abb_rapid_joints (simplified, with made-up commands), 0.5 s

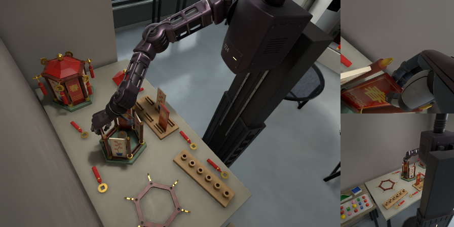R joints 65 7 -102 58 30 -50 66, 606 9 184, 8 -17 -98, 97 22 4, 11, tips 12 27 104, 20 51 106, 5 51 106, -9 35 49, -18 34 45. Torso joints 883. Base. Camera 552 497 910, -27 -56 -78, -95 29 12
MoveAbsJ [64.5,7.2,-101.6,57.6,29.6,-49.5,66.1], v10, fine, tool0;
g_MoveTo 11.3;
Set_thumb [12.2,27.2,104.4];
Set_index [19.9,51.0,105.6];
Set_middle [5.4,51.2,105.6];
Set_ring [-8.6,34.9,49.3];
Set_little [-18.5,34.2,44.6];
Set_torso [883.5];
Set_base [0.0,0.0,0.0];

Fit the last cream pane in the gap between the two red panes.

MoveAbsJ [65.6,8.3,-101.0,60.3,30.1,-51.3,65.9], v30, fine, tool0;
Set_thumb [12.3,27.0,104.4];
Set_index [19.9,51.3,105.6];
Set_middle [5.4,51.4,105.6];
Set_ring [-8.5,34.0,53.8];
Set_little [-17.5,32.2,48.8];
Set_base [0.1,-0.1,0.0];
